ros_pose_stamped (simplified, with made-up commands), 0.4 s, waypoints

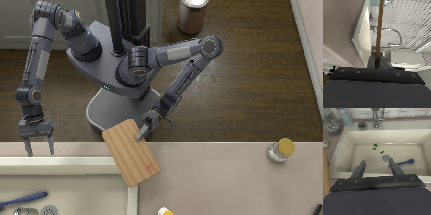R 634 132 205, 58 47 -67, 62 -78 0, 69. L 362 386 94, 100 -7 0, 0 -1 100, 10. Camera 693 649 1296, -38 -19 -90, -52 86 4
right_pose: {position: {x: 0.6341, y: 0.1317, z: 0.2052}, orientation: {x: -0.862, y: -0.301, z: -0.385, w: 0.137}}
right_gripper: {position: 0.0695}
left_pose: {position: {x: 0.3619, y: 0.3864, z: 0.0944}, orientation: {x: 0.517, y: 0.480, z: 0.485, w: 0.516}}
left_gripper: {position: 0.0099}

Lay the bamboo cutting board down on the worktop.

right_pose: {position: {x: 0.6339, y: 0.1318, z: 0.2049}, orientation: {x: -0.862, y: -0.300, z: -0.384, w: 0.136}}
left_pose: {position: {x: 0.2652, y: 0.5091, z: 0.0748}, orientation: {x: 0.411, y: 0.573, z: 0.580, w: 0.407}}
left_gripper: {position: 0.0071}
